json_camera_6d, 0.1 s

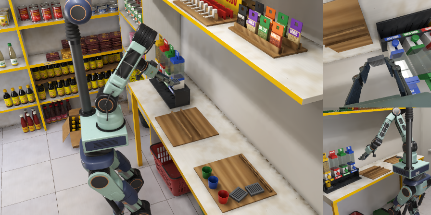R 38 -161 2013, 72 36 59, -38 -51 77, 55. Base. Camera 1226, -3 -83 -56
{"arm": {"position": [0.038, -0.161, 2.013], "rotation": [-0.577, 0.785, 0.228, -0.382, -0.506, 0.774], "gripper": 0.055}, "base": [0.000, 0.000, 0.000]}

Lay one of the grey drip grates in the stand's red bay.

{"arm": {"position": [0.000, -0.159, 2.054], "rotation": [-0.585, 0.780, 0.224, -0.383, -0.509, 0.771], "gripper": 0.047}, "base": [0.000, 0.000, 0.000]}
